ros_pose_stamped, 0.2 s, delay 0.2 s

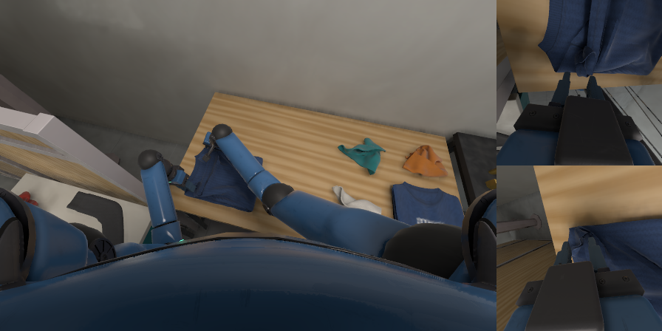R 586 173 885, 32 34 -88, -18 -89 -41, 35. L 382 257 881, -8 -31 -95, -23 -92 32, 35. Base. Head 0 63. Camera 94 1 1653, 45 0 -89, 0 -100 0
right_pose: {position: {x: 0.5860, y: 0.1735, z: 0.8849}, orientation: {x: -0.963, y: 0.122, z: -0.143, w: 0.195}}
right_gripper: {position: 0.0346}
left_pose: {position: {x: 0.3816, y: 0.2569, z: 0.8808}, orientation: {x: 0.979, y: -0.123, z: -0.019, w: 0.161}}
left_gripper: {position: 0.0346}
base: {forward: 0.0000, left: 0.0000, turn_left: 0.000}
head: {pan: 0.001, tilt: 1.098}

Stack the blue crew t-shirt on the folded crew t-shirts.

right_pose: {position: {x: 0.5308, y: 0.1201, z: 0.8921}, orientation: {x: -0.969, y: 0.122, z: -0.128, w: 0.172}}
right_gripper: {position: 0.0432}
left_pose: {position: {x: 0.4084, y: 0.2488, z: 0.8912}, orientation: {x: 0.985, y: -0.124, z: -0.016, w: 0.123}}
left_gripper: {position: 0.0396}
base: {forward: -0.0001, left: -0.0001, turn_left: 0.000}
